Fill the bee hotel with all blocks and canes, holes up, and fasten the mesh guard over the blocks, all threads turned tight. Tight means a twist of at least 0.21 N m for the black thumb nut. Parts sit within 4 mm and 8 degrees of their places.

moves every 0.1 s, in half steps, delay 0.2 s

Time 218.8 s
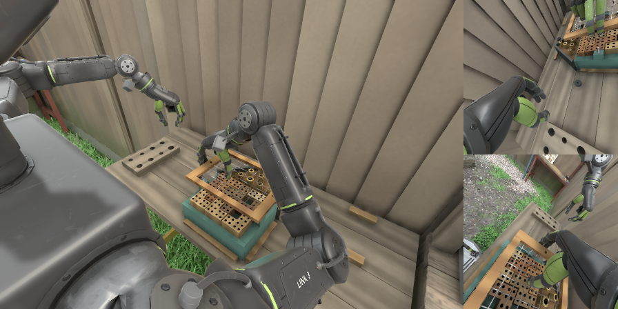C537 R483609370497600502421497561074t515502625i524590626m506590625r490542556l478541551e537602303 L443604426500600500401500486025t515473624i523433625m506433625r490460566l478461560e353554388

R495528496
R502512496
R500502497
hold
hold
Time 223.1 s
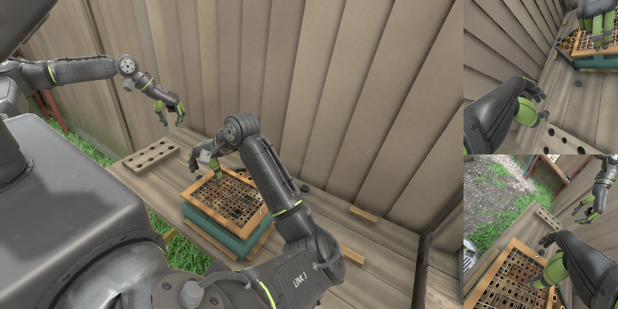C537 R480614370500600505420497560081t515499624i524594626m507595626r490540565l478540557e536605301 L443604426500600500401500486025t515473624i523433625m506433625r490460566l478461560e353554388

R500496497t500505500i500495500m500494500r500500501l501499502
R500480497t500511500i500489500m500488500
R500456500t500511500i500489500
R496426508t500511500i500489500m500488500l500500501e504448539
R492412523497500500500t500508500i500496500m500495500e508422551
R482460556t500503500i500496500m500495500e483442555
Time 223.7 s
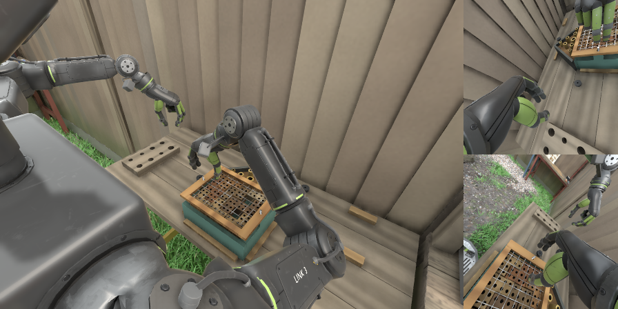C537 R480605371500600505420497560058t515510625i524582626m507583626r490540566l479539559e537599306 L443603426500600500401500486025t515473624i523433625m506433625r490460566l478461560e353554388

R469524586497500500500t500503500
R467566592497500500500t500501500i500497500
R469586586497500500500t500507499i499495499m500496499r500500498l500500498
R474600572497500500500t500501500i500499500m500500499r500500499l501500500e459498528
R479608558i500501500m500501500r500500501e476480525
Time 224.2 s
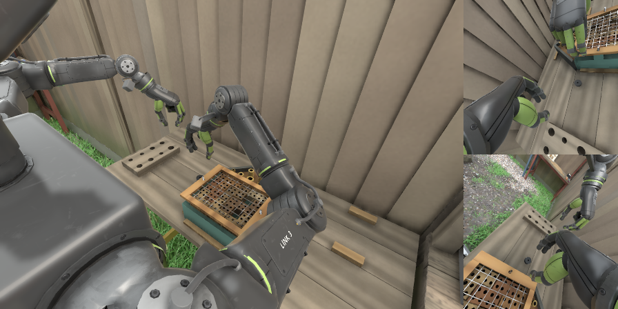C537 R473611392500600501420499560046t515516624i524577626m507577625r490540566l479539559e526592319 L443604427500600500401500486025t515473624i523433625m506433625r490460566l478461560e353554388

R489610538502502499500r500500501l500500501e486486515
R494606519e489498508
R499578506e492502506
R502544499e496498505
R502518496
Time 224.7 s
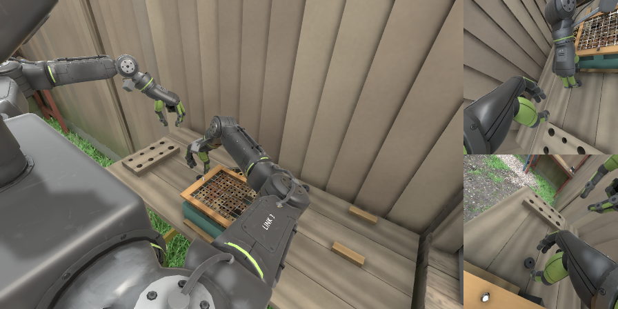C537 R470639403500600500420501560047t515516625i524578626m507578625r490540566l478539560e522589323 L443604426500600500401500486025t515473624i523433625m506433625r490460566l478461560e353554388

hold
hold
hold
R498514497t500506500i500495500m500495500e494498505
R498530497e494498505
R499530496t500506500i500495500m500495500e491504504
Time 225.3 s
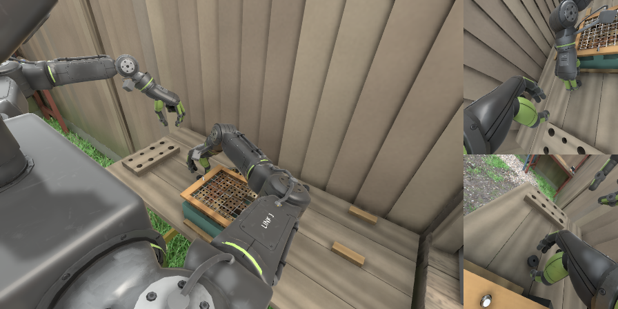C537 R470642403500600500420500560045t515517625i524577626m507577625r490540566l478539560e522589322 L443603426500600500401500486025t515473624i523433625m506433625r490460566l478461560e353554388

R500522497t500505500i500495500m500495500e491508502
R499512496t500504500i500495500m500495500
Rt500505500i500494500m500495500
Rt500505500i500494500m500495500
Rt500506500i500494500m500495500
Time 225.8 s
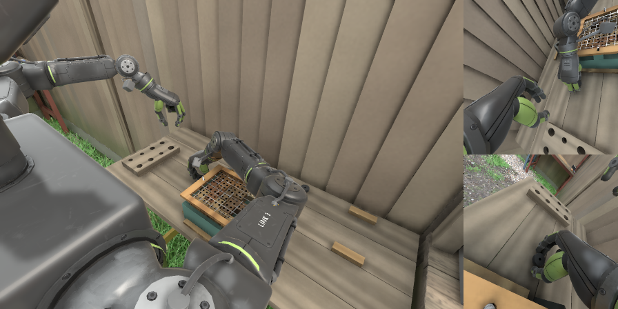C537 R469647402500600500420500560031t515524625i524569626m507569625r490540566l478539560e522590323 L443604426500600500401500486025t515473624i523433625m506433625r490460566l478461560e353554388

Rt500506500i500494500m500494500
R500496497t500503499i500499499m500499499
R502488499t501508498i499498499m500498499r500500499l501500499
R502474499t501511497i499497499m499497498r500500497l501500497
R500448497i499496499m499495498
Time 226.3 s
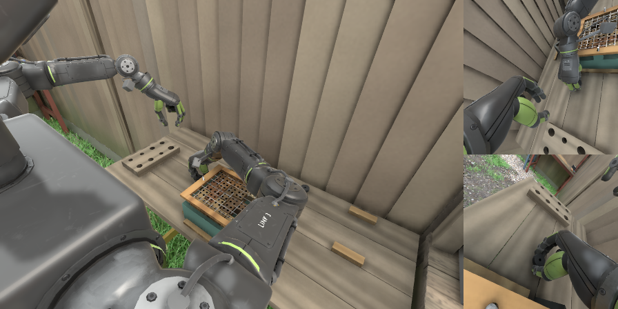C537 R470647402500600500420500560024t515526625i524564626m507565626r490540566l478539560e522590323 L443604426500600500401500486025t515473624i523433625m506433625r490460566l478461560e353554388

R501426492i499494499m500494498r500500497l501500497e519456506
R508406474r500500497l501501497e539444496
R516398451e554446482
R522408426498500501500t500509498i500495499m500495499r500500497l500500498e565454467
R527426410r500500497l500500498
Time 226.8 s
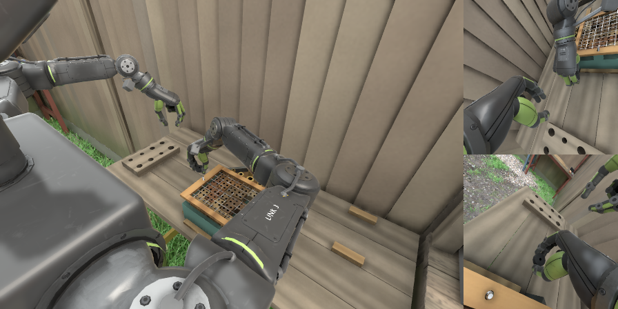C537 R471626397501600501420500560022t515528625i524564626m507565625r490540561l479540555e531578321 L443604426500600500401500486025t515473624i523433625m506433625r490460566l478461560e353554388

R526446408i499495498m499495498l500500498
R522464419t501510498r500501498l500501498
R515490449r500501498
R506508478
Rt501509498i500497499m500496499r499501499l500501499
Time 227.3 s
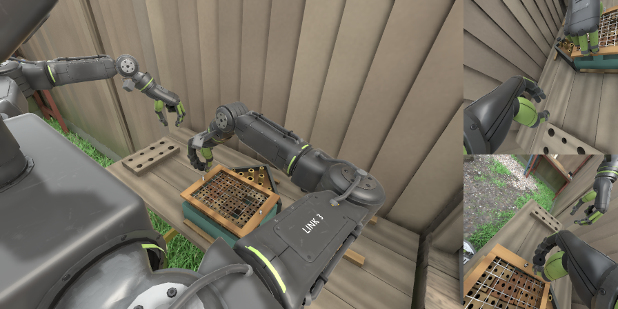C537 R477613377500600501420500560022t514527625i524563625m506565625r490540558l479540552e547572308 L443603426500600500401500486025t515473624i523433625m506433625r490460566l478461560e353554388

R500502497t501507498m500497499r499502500l500501500
Rl500501501
Rr500501501
Rl500500501
hold
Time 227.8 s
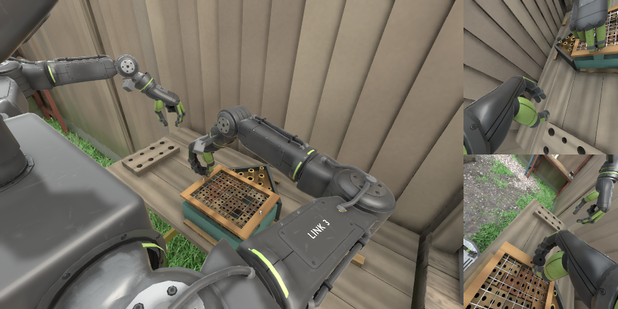C537 R477615376500600500420500560022t514527624i524564625m506565626r490542557l478541552e547573308 L443604426500600500401500486025t515473624i523433625m506433625r490460566l478461560e353554388

hold
R500502497
R499506496503500500500
R499508496504500499500
R496508495503500498500
R498508497
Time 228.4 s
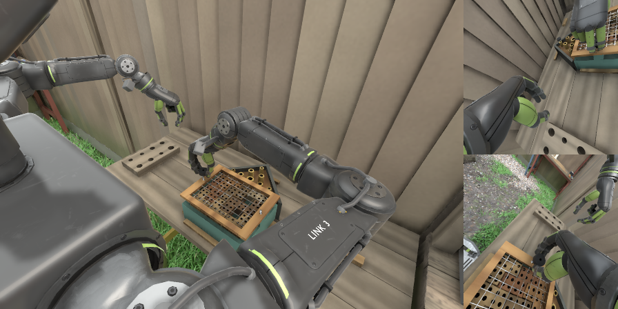C537 R477616376500600501420500560022t514527624i524564625m506565625r490542558l478541553e547574307 L443604426500600500401500486025t515473624i523433625m506433625r490460566l478461560e353554388

R500510497
R500510497
R500510497
R500508497
R500506497
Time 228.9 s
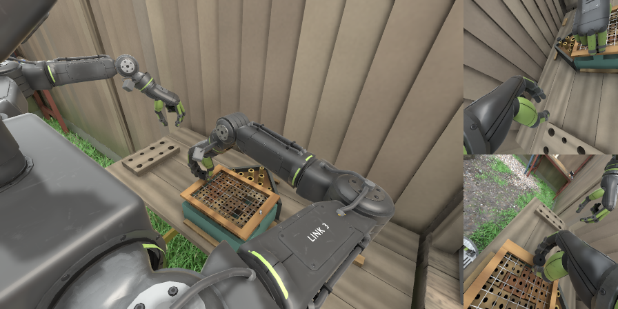C537 R476619376501600502420500560023t515527624i524563625m506565625r490542558l478541553e547576307 L443604426500600500401500486025t515473624i523433625m506433625r490460566l478461560e353554388

R502502499
R500498497t501510498i499496499m500496499
Rr500500499
Rl501500499
Rt501509498
hold
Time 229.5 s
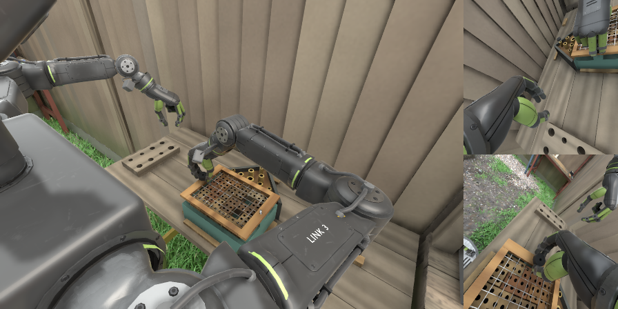C537 R476620376501600502420500560022t515527624i524563625m506565625r490542557l478541552e547576307 L443604426500600500401500486025t515473624i523433625m506433625r490460566l478461560e353554388

hold
R500500500t500505499i499498500m500498499
R500500503497500502500t500501500i500499500m500499500
R496496505t500498500i500502500m500502500
R490494510t500497500i500504500m500505500
R470494503t499493499i500511500m500510500r500500502l500499502
R449494495t499492499i500512500m500511500r500499504
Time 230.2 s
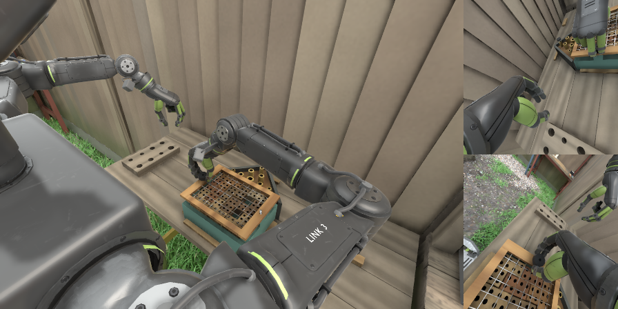C537 R476620377500600500420500560027t516523625i524564625m506565625r490542557l479541552e545576308 L443603426500600500401500486025t515473624i523433625m506433625r490460566l478461560e353554388

R446496511l500498505
R455496533l500499503
R487496547t498509500r500500502l500500503
R522496546t494510499r500500502l500500503
R550498523t491507500l501500502
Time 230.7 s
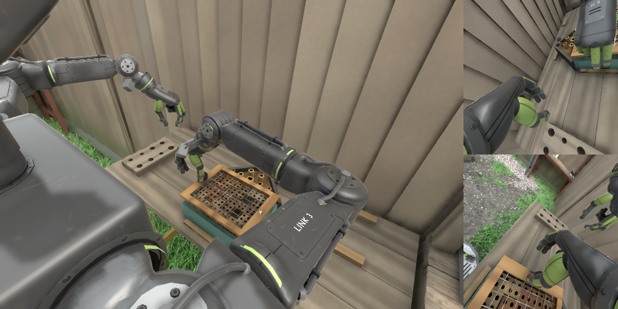C537 R465619382500600499420500561052t524511624i524577625m506577625r490541561l478539556e538576316 L442603426500600500401500486025t515473624i523433625m506433625r490460566l478461560e353554388

R561500492t489500500r500500502l501500502
R543500461t493496500r500500502
R510500443t496493501l500500501e529498471
R475498454t501497501r500499501e510496490
R450496477t504498501r500499501e488496514
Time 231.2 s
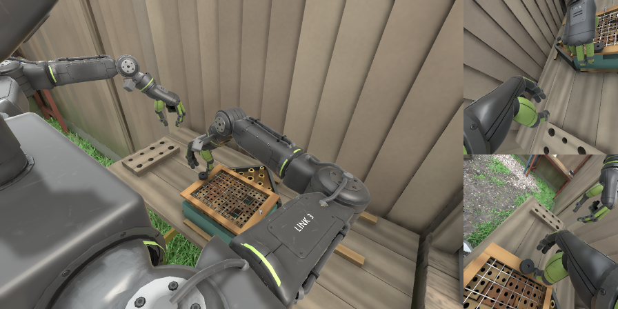C537 R475619381500600500420500561044t510519623i524577625m506577625r490541564l479539559e544576310 L443604426500600500401500486025t515473624i523433625m506433625r490460566l478461560e353554389

R448496511t505501500
R462498536t505505500r500500501
R493498548t501508500
R526498545t497508500
R550498520t494504500
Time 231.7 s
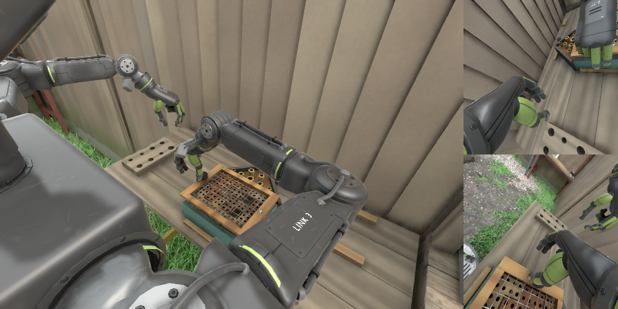C537 R465619381500600500420500560049t520513625i524577625m506577625r490540566l478539559e538576316 L442604426500600500401500486025t515473624i523433625m506433625r490460566l478461560e353554388

R558500491t493499500
R541500462t495494500
R512500446t498490500
R477500452t502491500
R452498473t505494501
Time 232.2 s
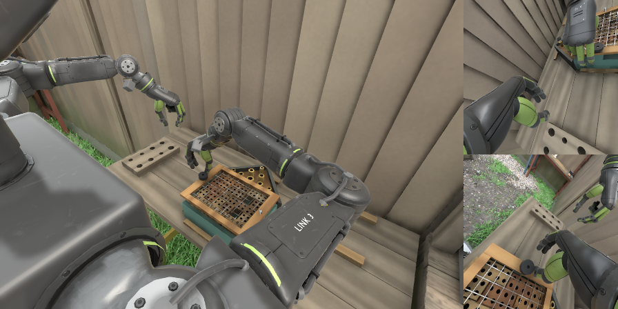C537 R475619381500600501420500560041t510522624i524577625m506577625r490540566l478539559e544577310 L443604427500600500401500486025t515473624i523433625m506433625r490460566l478461560e353554389

R449498508t506499501e471494532
R460498537
R491498549t502508500
R526498545t497509500
R551498522t493506499
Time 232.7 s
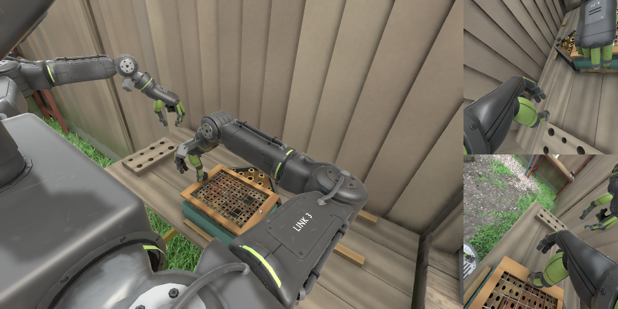C537 R465620381500600500420500560053t521510625i524577625m506578625r490540566l478539559e538576316 L442603426500600500401500486025t515473624i523433625m506433625r490460566l478461560e353554388

R558500491t491500500
R543500461t493494500
R514500445t497491501
R478500454t502490501
R452498473t505494501
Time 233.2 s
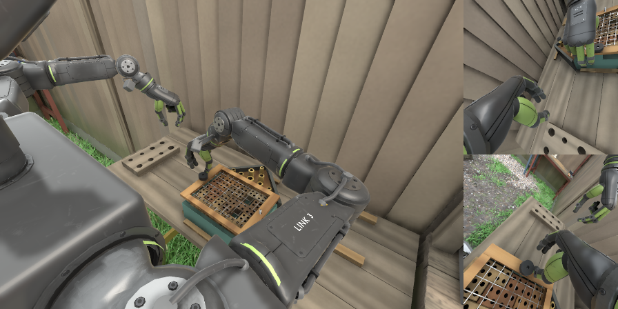C537 R475619381500600501420500560041t509521623i524577625m506577625r490540566l478539559e544577310 L443604427500600500401500486025t515473624i523433625m506433625r490460566l478461560e353554389

R448498507t505499500e473494530
R461498534t505504500
R491498549t502508500
R525498546t498509500
R551498522t493506500
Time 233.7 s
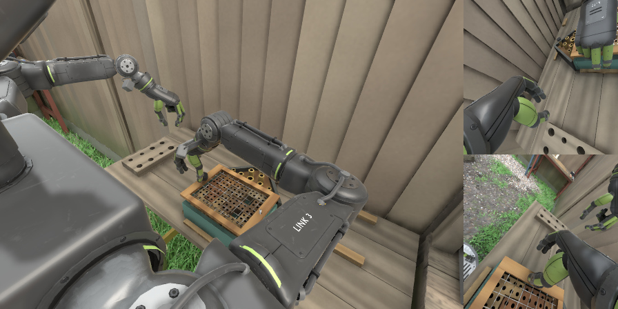C537 R465620382500600500420500560050t522513624i524577625m506577625r490540566l478539559e538576316 L442603426500600500401500486025t515473624i523433625m506433625r490460566l478461560e353554388

R560500490t492500500
R544500462t493494500
R517502445t498490501
R500500453t501490501
R493498470t505494501
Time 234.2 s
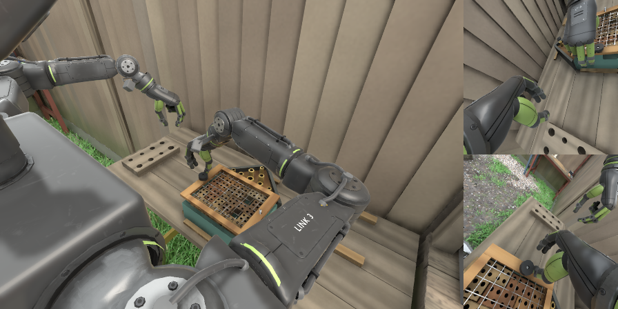C537 R475620382500600501420500560041t510522623i524577625m506577625r490540566l478539559e544577310 L443604427500600500401500486025t515473624i523433625m506433625r490460566l478461560e353554389

R497498490t503499500
hold
Rt501502500
Rt501501500
hold
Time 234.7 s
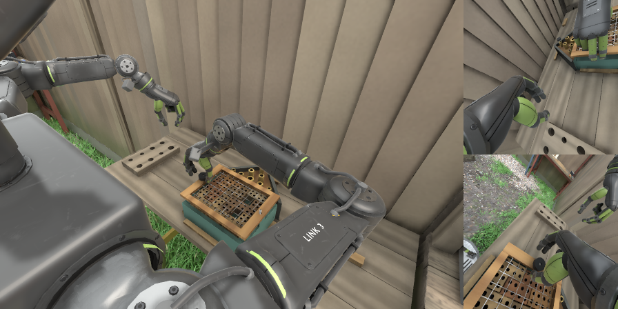C537 R474620377500600500420500560047t514515624i524577625m506577625r490540566l478539559e545577308 L443604426500600500401500486025t515473624i523433625m506433625r490460566l478461560e353554388

hold
hold
hold
R478498497
R456498501e479494526
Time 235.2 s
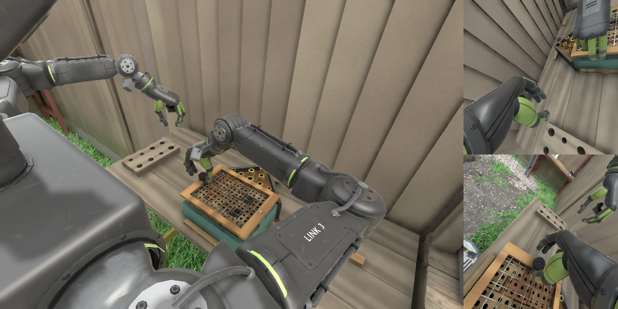C537 R474620376500600500420500560047t515516624i524577625m506577625r490540566l478539559e545577308 L443603426500600500401500486025t515473624i523433625m506433625r490460566l478461560e353554388

R453498517
R465498536t500503500
R495498546t498506500
R525498544t495506500
R549500519t494502500
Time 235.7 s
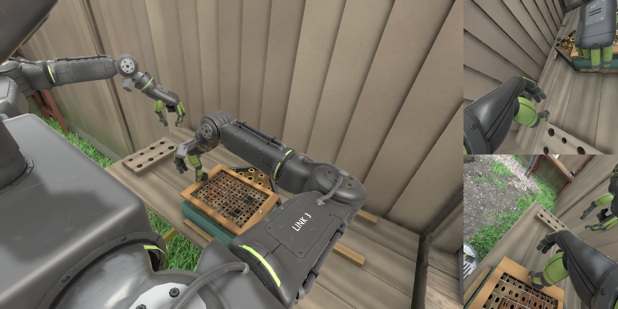C537 R465620381500600500420500560048t519514625i524577625m506578625r490540566l478539559e538576316 L443603426500600500401500486025t515473624i523433625m506433625r490460566l478461560e353554388

R557500490t494499500
R539500461t498497500
R509500446t500494500
R475498454t502496500
R456498471t505497500e495498506
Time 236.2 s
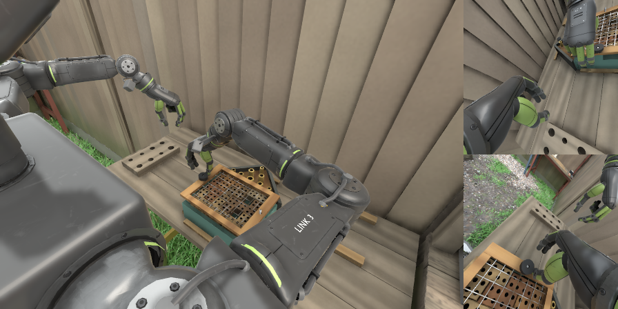C537 R475620380500600501420500560044t509518624i524577625m506578625r490540566l478539559e544577310 L443604426500600500401500486025t515473624i523433625m506433625r490460566l478461560e353554388

R476498481t507501500e500494503
R513496488t506505500
R538500497t503503500
R538500504501494502500t500502500
R524500505500464500500
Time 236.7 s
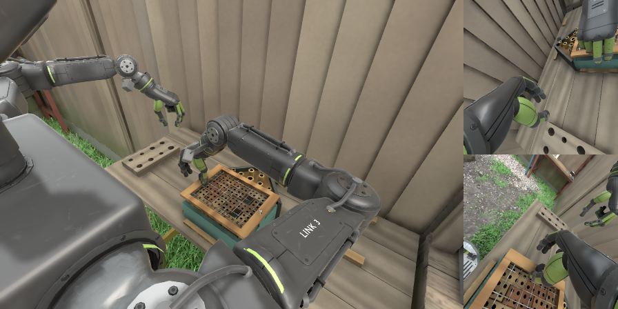C537 R473620375500600500420500560047t516515624i524577625m506578625r490540566l478539559e546577308 L442604426500600500401500486025t515473624i523433625m506433625r490460566l478461560e353554388

R508498501500432500500
R499498498500414500500
R499498498502406499500
R499498498502402499500
R500498497500402500500
